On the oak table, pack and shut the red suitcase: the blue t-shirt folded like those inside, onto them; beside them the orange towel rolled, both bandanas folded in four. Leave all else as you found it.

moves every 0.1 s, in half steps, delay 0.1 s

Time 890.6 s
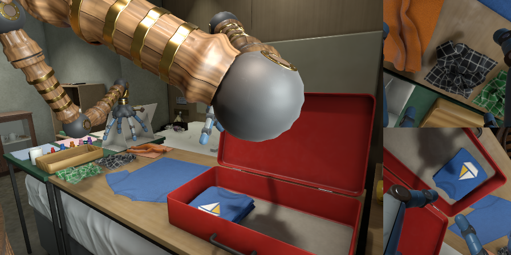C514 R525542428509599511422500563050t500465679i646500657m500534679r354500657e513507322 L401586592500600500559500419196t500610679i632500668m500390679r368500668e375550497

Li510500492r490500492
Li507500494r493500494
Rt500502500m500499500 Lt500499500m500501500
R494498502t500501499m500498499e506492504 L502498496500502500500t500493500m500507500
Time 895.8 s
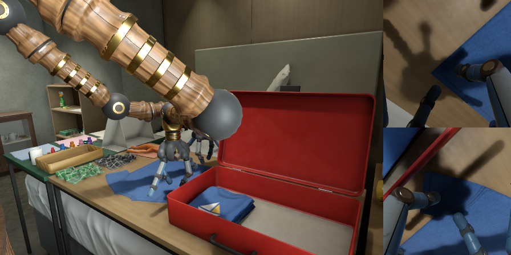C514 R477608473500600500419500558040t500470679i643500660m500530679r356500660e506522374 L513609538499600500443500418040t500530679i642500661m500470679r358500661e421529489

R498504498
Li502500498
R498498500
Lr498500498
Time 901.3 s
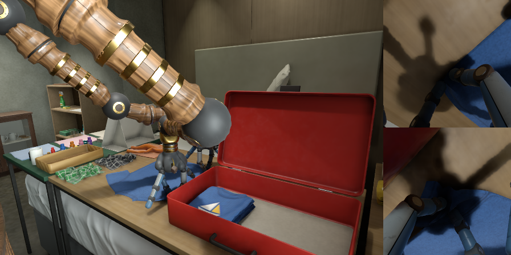C514 R474619475500600500419500558009t500487678i642500661m500515678r357500661e501526377 L512619536500600500442500418013t500519678i646500658m500486678r357500661e420530489

Rt500504500 L492506492m500504501
R494504502t500504501m500496501 L490506492t500496499i499500501m500505497
R494504504t500504501m500496501 L490506492t500490496i493500506m500512492r501500501
R494504502t500499500m500495500 Lt500486492m500518487r505500504
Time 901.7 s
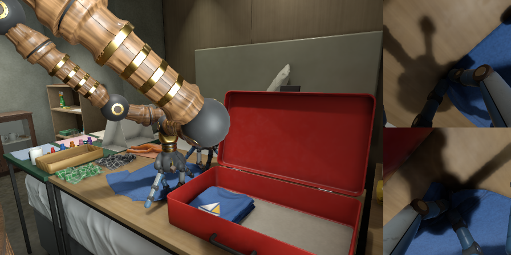C514 R473619476500600500419500558000t500491680i642500661m500511680r357500661e501527378 L511620535500600500442500418000t500514676i644500659m500494675r358500661e419532488

Rm500493501 L496504496t500490494i492500506m500515490r508500506
R496506500t500509496i503500497m500491495 Li492500506r508500506
R498504498t500516492i499500501m500485489r501500501 L496504498i492500506r508500506
Rt500523488i495500504m500478483r505500504 Li492500505r508500505
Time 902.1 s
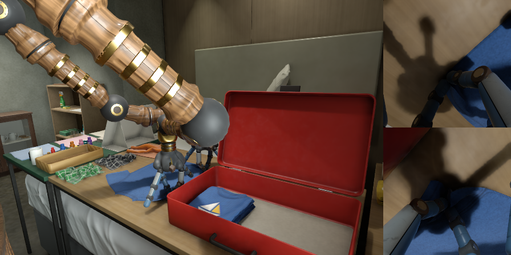C514 R472619476500600500419500558000t500491680i641500662m499510680r358500661e501527379 L511620535500600500442500418000t500513676i634500667m499494675r367500668e419532488

Ri493500506r508500506 L496506498i492500505
Ri492500506r508500506 Li492500505
Ri493500505r508500506 Li492500505r505500503
Ri496500503r508500505 Li492500504r507500504
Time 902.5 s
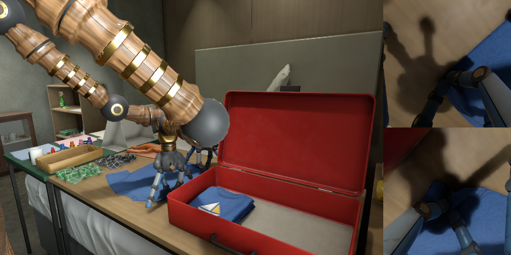C514 R472619476500600500419500558000t500492680i631500670m499511680r367500668e501527379 L511620535500600500442500418000t500513676i624500673m499494675r374500672e419532488

Ri499500501r505500503 Lr506500503
Li496500501
Rr505500503 Li497500501r502500501
R498502500 L496504498r503500501
R498498500 L496502498
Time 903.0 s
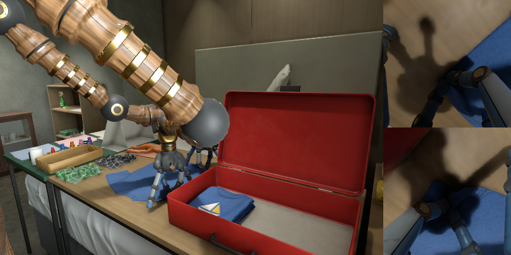C514 R472619476500600500419500558000t500492680i629500671m499511680r374500673e501527379 L511620535500600500442500418000t500513676i617500676m499494675r380500676e419532488

R496492502 L494496500i499500501r503500501
R494486504 L492490502r502500501
R492480504r501500500 L492484504
R490476504 L490478504
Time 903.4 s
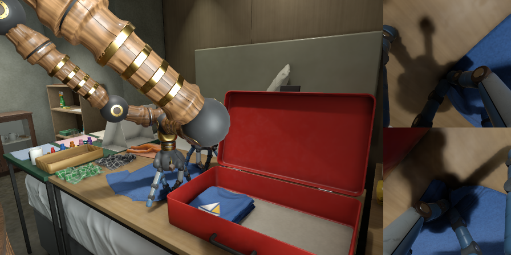C514 R471617477500600500419500558000t500492680i629500671m499511680r377500674e501526379 L510619535500600500442500418000t500513676i616500677m500494675r384500677e418533487

R488476505r502500501 L490476504
R488476507r503500501 L490480506
R486476507 L488482507
R486478509r503500501 L488482509
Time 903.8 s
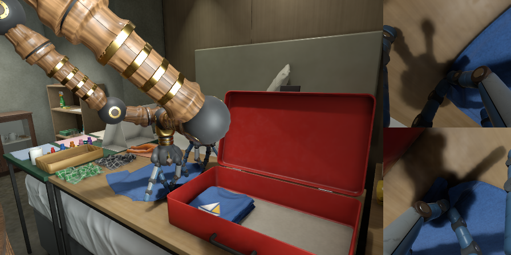C514 R469611478500600500419500558000t500492680i629500671m499511680r381500676e501525381 L509614537500600500442500418000t500513676i616500677m499494675r384500677e416535487

R484480509r503500501 L486482507
R484482509r503500501 L486482509
R483482511 L486482509
R481482511 L488482509
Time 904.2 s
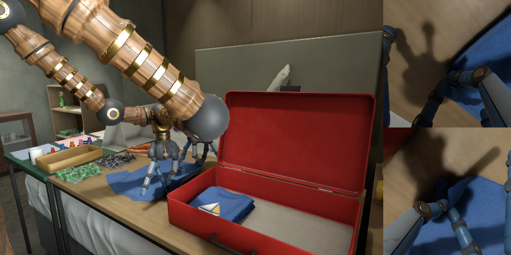C514 R466607481500600500419500558000t500492680i629500671m499511680r384500677e501524384 L506611539500600500442500418000t500513676i616500677m499494675r384500677e414536488

R481484511 L486486509
R481486511 L483488511
R479488513 L481490511
R477490513 L483490511
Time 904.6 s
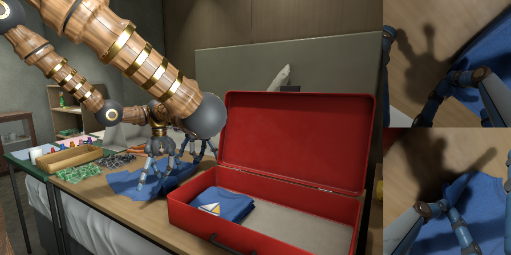C514 R462604484500600500419500558000t500492680i629500671m499511680r385500677e500524388 L503608541500600500442500418000t500513676i616500677m499494675r384500677e412537488

R479492511 L483490511
R481494511 L484492509
R484494509 L488494507
R488496505 L490496506
